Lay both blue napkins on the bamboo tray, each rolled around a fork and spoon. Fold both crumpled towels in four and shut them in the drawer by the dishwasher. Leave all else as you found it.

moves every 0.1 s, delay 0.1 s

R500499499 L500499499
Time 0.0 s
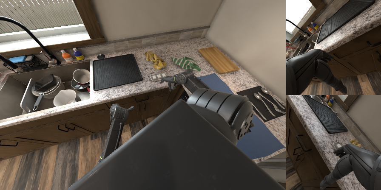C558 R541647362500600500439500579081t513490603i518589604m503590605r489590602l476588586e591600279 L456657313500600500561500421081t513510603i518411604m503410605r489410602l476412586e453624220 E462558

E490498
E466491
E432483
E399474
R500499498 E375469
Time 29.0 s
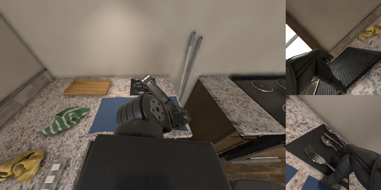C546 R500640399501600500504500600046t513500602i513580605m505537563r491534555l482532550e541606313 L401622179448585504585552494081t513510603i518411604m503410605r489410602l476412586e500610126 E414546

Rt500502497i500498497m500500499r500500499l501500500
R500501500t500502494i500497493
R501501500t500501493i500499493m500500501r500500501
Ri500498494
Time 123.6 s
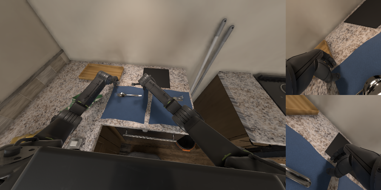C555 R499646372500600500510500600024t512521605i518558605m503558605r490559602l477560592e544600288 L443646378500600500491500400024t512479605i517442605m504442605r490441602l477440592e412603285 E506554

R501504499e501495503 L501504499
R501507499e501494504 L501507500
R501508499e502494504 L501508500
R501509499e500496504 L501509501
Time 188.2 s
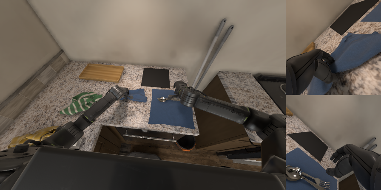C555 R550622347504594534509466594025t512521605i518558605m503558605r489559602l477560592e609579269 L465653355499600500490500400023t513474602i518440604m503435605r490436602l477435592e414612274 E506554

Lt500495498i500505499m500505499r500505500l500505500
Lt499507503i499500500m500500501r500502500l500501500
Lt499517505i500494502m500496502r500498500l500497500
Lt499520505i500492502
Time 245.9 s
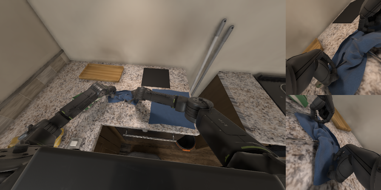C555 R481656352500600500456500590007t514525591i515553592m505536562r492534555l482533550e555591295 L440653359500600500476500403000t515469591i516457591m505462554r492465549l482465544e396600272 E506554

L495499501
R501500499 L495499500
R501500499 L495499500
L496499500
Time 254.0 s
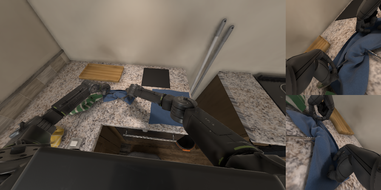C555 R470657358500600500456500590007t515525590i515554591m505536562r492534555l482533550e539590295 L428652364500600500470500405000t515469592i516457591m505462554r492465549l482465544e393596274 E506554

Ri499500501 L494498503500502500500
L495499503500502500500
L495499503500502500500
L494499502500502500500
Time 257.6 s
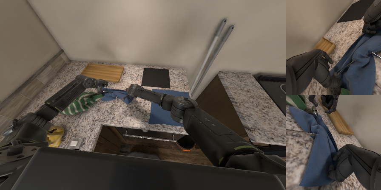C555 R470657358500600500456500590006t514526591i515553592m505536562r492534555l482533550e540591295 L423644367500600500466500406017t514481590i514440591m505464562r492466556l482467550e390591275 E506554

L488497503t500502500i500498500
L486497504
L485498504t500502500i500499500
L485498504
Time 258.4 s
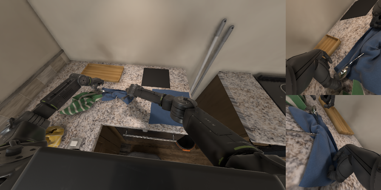C555 R470657358500600500456500590007t514525590i515553591m505536562r492534555l482533550e539590295 L414643370500600500466500406022t514484590i514437591m505464562r492466556l482467550e390589276 E506554

hold
hold
hold
Rt500499501 L501501497t500499500i500501500
L501502496t500496499i500504499m500500498r500500498l500500498
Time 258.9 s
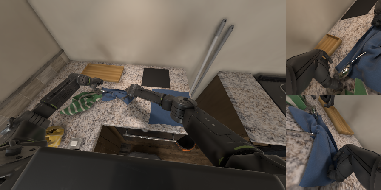C555 R470657358500600500456500590007t515526590i515553591m505536562r492534555l482533550e539590295 L413643371500600500466500406022t514484590i514437591m505464562r492466556l482467550e390589277 E506554

L500505494500500499500t500498500i500502500m499500500r499500500l501500500
L499506494t500498500i500502500r500500499l500500499
Ri499501502 L499508494t500500501i500501501m500500501r500500501l500500501
L500509495i500501500
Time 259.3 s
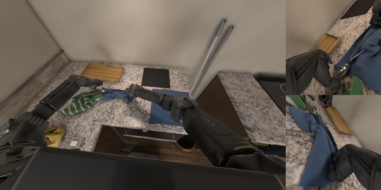C555 R470657358500600500456500590007t515526590i515553591m505536562r492534555l482533550e539590295 L412645369500600500466500406018t514482590i514439591m505464562r492466555l482467549e389590276 E506554

L501510497t500497499i500504499m501500498r500500499l500500499
L501510498t500500499i500501500m500500501r500500501l501500500
Ri499502501 L501510499t500497499i500503499m500500499r500500499l500500499
L501509499t501500501i500499501m500500501r500500501l500500501
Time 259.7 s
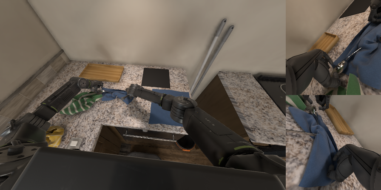C555 R470657358500600500456500590007t515525591i515553592m505536562r492534555l482533550e539590295 L412649368501600500466500406015t514480590i514442591m505464562r492466555l482467549e390591275 E506554

L501507499
R502500498t499499500 L501504499t500501501
L501502499
R501501498
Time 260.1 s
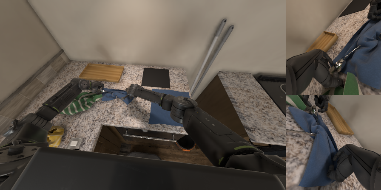C555 R470657358500600500456500590007t515525591i515554592m505536562r492534555l482533550e539590295 L412651368501600500466500406015t514480591i514441592m505464562r492466555l482467550e391592275 E506554

R501501499
L501499499
Rt500500499
hold
Lt500498499i500502499
Rt500500501 Lt500495498i500504498m500500499r500500498l500500499
Lt501495500i501505500m500500501r499500500l501500500
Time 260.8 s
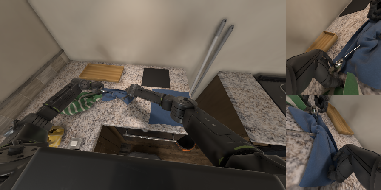C555 R470657358500600500456500590007t514525590i515553592m505536562r492534555l482533550e539591295 L412652368501600500466500406015t514480591i514441592m505464562r492466556l482467550e391592275 E506554

Lr500500501
Li500502501m500500501r500500501
Lt500500499i500501500m500500499
Lt500497498i500504498m500500498r500500498l500500498
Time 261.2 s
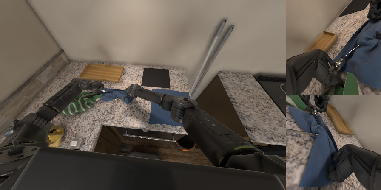C555 R470657358500600500456500590007t514525590i515553592m505536562r492534555l482533550e539591295 L412652368501600500466500406008t515475591i515446592m505464563r492466556l483467550e391592275 E506554

Lt500495498i501506498m500500497r500500497
Lt500496499i501504498m500500497
Lt500501502i500500502m500500502r500500501l500500501
Rt501500500 Lt500503502i500498502r500500502
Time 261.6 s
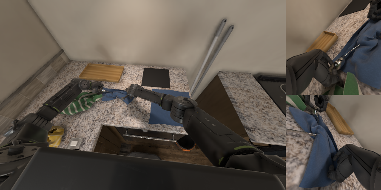C555 R470657358500600500456500590007t514525590i515553592m505536562r492534555l482533550e539591295 L412652368501600500466500406002t515472589i516451590m506464560r492467553l482467548e391592275 E506554

Lt500500501i500501500m500500502l500500501
Lt501495498i501506498m500500498r500499498l500500498
Lt500498500i499500500m500499500r500500501l500500501
Li500499501r500500501l500500501
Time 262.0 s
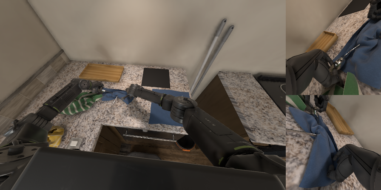C555 R470657358500600500456500590007t515525590i515553592m505536562r492534555l482533550e539591295 L412652368501600500466500406002t515472590i516452590m506464562r492466555l482467549e391592275 E506554

Lt500498500i500501500m500500501r500500501l500500501
Lt500495498i501505498m500500497r500500498l501500498
Lt500494498m500500497
Rt499500500 Lt500495498i500504499m500500497r500500497
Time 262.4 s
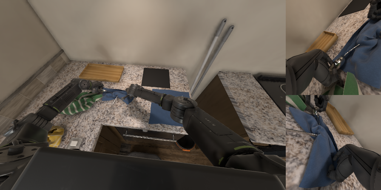C555 R470657358500600500456500590007t515525590i515553592m505536562r492534555l482533550e539591295 L412652368501600500466500406000t515469590i516453590m506463561r492466555l482467549e391592275 E506554

Lm500500497l501500498
Lr500500498
Lt501495498i501504498m500500497r500500498l500500498
Lr500500498l500500498
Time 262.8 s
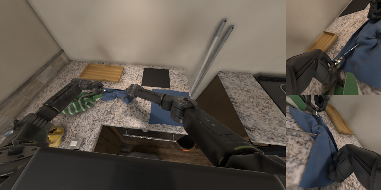C555 R470657358500600500456500590007t514526590i515553592m505536562r492534555l482533550e539591295 L412652368501600500466500406000t515468590i516454591m506463557r492466552l483467547e391592275 E506554

Li501505498m500500498r500500498
Lm500500498r500500498l500500498
hold
hold
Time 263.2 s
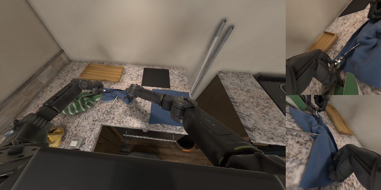C555 R470657358500600500456500590007t514526590i515553592m505536562r492534555l482533550e539591295 L412651368501600500466500406000t515468590i516455591m506463554r492467549l482467544e391592275 E506554

Lm500499499r499499499l500499499
hold
hold
hold
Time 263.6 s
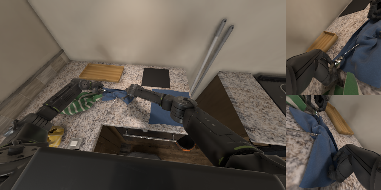C555 R470657358500600500456500590007t514526590i515553592m505536562r492534555l482533550e539591295 L412651368501600500466500406000t515468590i516455591m506462553r491466548l482466543e391592275 E506554

Li501505497r500499499l500499500
hold
hold
hold
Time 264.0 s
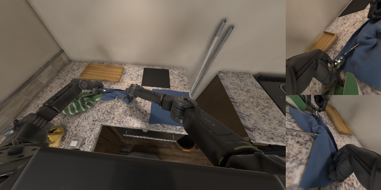C555 R470657358500600500456500590007t514526590i515553592m505536562r492534555l482533550e539591295 L412651368501600500466500406000t515468590i516455591m506462553r491465547l482465543e391592275 E506554

L500499500
L499499500
L497499501
L496499502
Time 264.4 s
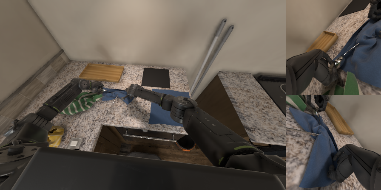C555 R470657358500600500456500590007t514526590i515553592m505536562r492534555l482533550e539591295 L412651369501600500466500406000t515468590i516455591m506462553r491465547l482465543e391592275 E506554

L495498502
L495498502
L494498502
L494498502
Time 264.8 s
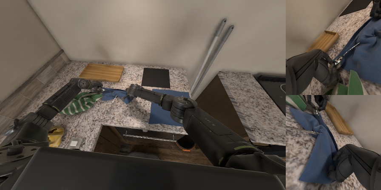C555 R470657358500600500456500590007t514526590i515553592m505536562r492534555l482533550e539590295 L410651369501600500466500406000t515468590i516455591m506462553r491465547l482465543e391592276 E506554

Rt500500501 L494498502
L495499502
L495498502
L495498503
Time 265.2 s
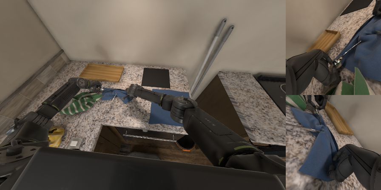C555 R470657358500600500456500590006t514526591i515553592m505536562r492534555l482533550e539590295 L408651370501600500466500406000t515468590i516455591m506462553r491465547l482465543e391591277 E506554

Rt500499500 L494498503
L495498503
L495498502
L495498502
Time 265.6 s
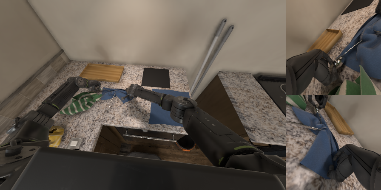C555 R470657358500600500456500590007t514526591i515553592m505536562r492534555l482533550e539590295 L406651372501600500466500406000t515468590i516455591m506462553r491465547l482465543e392591278 E506554

L495498501
L496498501
L497499501
L498499501
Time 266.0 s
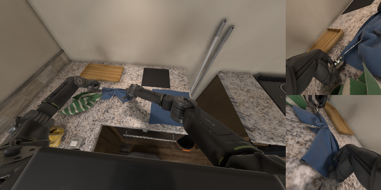C555 R470657358500600500456500590007t514525591i515554592m505536562r492534555l482533550e539590295 L404651372501600500466500406000t515468590i516455591m506462553r491465547l482465543e392591279 E506554

hold
hold
hold
hold
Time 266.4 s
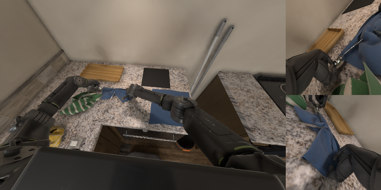C555 R470657358500600500456500590007t514525591i515554592m505536562r492534555l482533550e539590295 L404651373500600500466500406000t515468590i516455591m506462553r491465547l482465543e393591279 E506554

hold
hold
hold
Ri500500502
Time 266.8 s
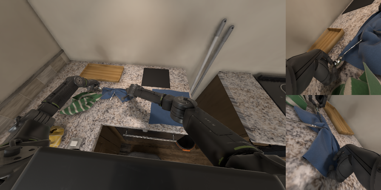C555 R470657358500600500456500590007t514525591i515554592m505536562r492534555l482533550e539590295 L404651373500600500466500406000t515468590i516455591m506462553r491465547l482465543e393591279 E506554

Ri500500501
hold
hold
R502501498
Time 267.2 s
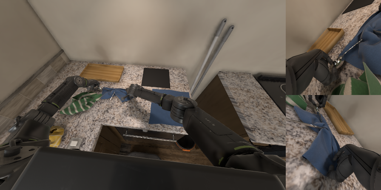C555 R470657358500600500456500590007t514525591i515554592m505536562r492534555l482533550e539590295 L404651373500600500466500406000t515468590i516455591m506462553r491465547l482465543e393591279 E506554

hold
hold
Rt500501500
hold
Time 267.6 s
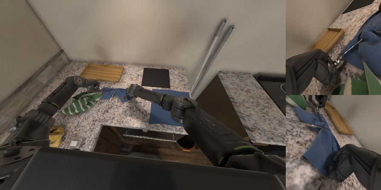C555 R470657358500600500456500590007t514525591i515554592m505536562r492534555l482533550e539591295 L404651373500600500466500406000t515468590i516455591m506462553r491465547l482465543e393591279 E506554

hold
hold
hold
Rt500499500
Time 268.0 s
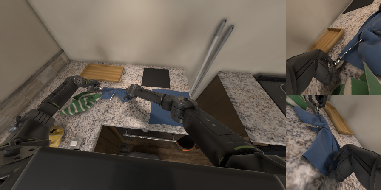C555 R470657358500600500456500590006t515526591i515554592m505536562r492534555l482533550e539591295 L404651373500600500466500406000t515468590i516455591m506462553r491465547l482465543e393591279 E506554

Ri499500501
hold
hold
hold
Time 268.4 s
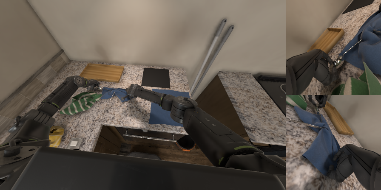C555 R470657358500600500456500590007t515525590i515553592m505536562r492534555l482533550e539591295 L404651373500600500466500406000t515468590i516455591m506462553r491465547l482465543e393591279 E506554

Lt501495499i501506496r500499499
hold
hold
hold
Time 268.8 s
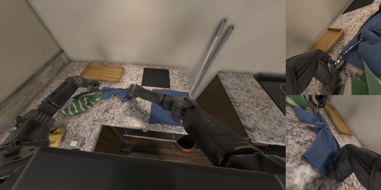C555 R470657358500600500456500590007t515525590i515553592m505536562r492534555l482533550e539591295 L404651373500600500466500406000t515467590i517455591m506462553r491464547l482465543e393591279 E506554

hold
hold
hold
hold
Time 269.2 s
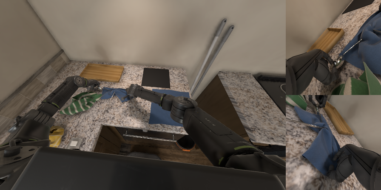C555 R470657358500600500456500590007t515525590i515553592m505536562r492534555l482533550e539591295 L404651373500600500466500406000t515467591i517455591m506462553r492464547l482465543e393591279 E506554

hold
hold
hold
hold
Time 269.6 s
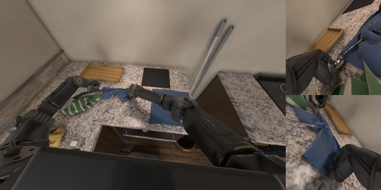C555 R470657358500600500456500590007t515525590i515553592m505536562r492534555l482533550e539591295 L404651373500600500466500406000t516467591i517455591m506462553r492464547l482465543e393591279 E506554

hold
hold
hold
hold
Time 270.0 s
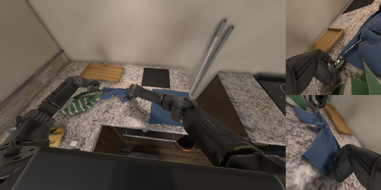C555 R470657358500600500456500590007t515525590i515553592m505536562r492534555l482533550e539591295 L404651373500600500466500406000t516467591i517455591m506462553r492464547l482465543e393591279 E506554

hold
hold
hold
hold
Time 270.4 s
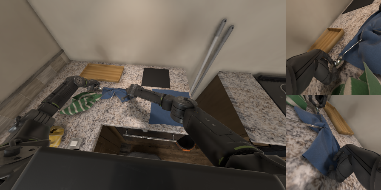C555 R470657358500600500456500590007t515525590i515553592m505536562r492534555l482533550e539591295 L404651373500600500466500406000t516467591i517455591m506462553r492464547l482465543e393591279 E506554

hold
hold
hold
hold
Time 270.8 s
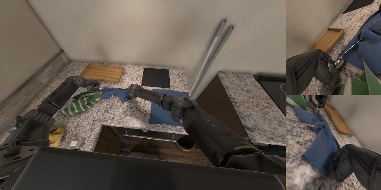C555 R470657358500600500456500590007t515525590i515553592m505536562r492534555l482533550e539591295 L404651373500600500466500406000t516467591i517455591m506462553r492464547l482465543e393591279 E506554

hold
Ri499500500
hold
hold
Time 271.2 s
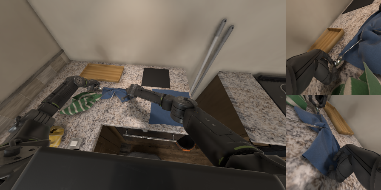C555 R470657358500600500456500590007t515525590i515553591m505536562r492534555l482533550e539591295 L404651373500600500466500406000t516467591i517455591m506462553r492464547l482465543e393591279 E506554

Ri500500501
hold
hold
hold
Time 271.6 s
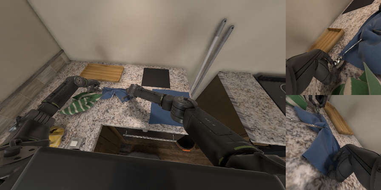C555 R470657358500600500456500590007t515525590i515553591m505536562r492534555l482533550e539591295 L404651373500600500466500406000t516467591i517455591m506462553r492464547l482465543e393591279 E506554

hold
hold
hold
Ri499500501
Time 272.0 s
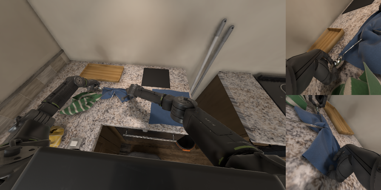C555 R470657358500600500456500590007t515525590i515553591m505536562r492534555l482533550e539591295 L404651373500600500466500406000t516467591i517455591m506462553r492464547l482465543e393591279 E506554

hold
hold
hold
hold
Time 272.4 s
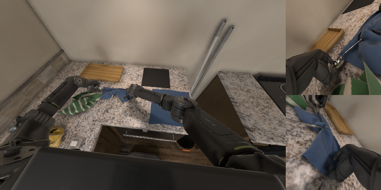C555 R470657358500600500456500590007t515525590i515553592m505536562r492534555l482533550e539591295 L404651373500600500466500406000t516467591i517455591m506462553r492464547l482465543e393591279 E506554

hold
Rt499500501
hold
hold
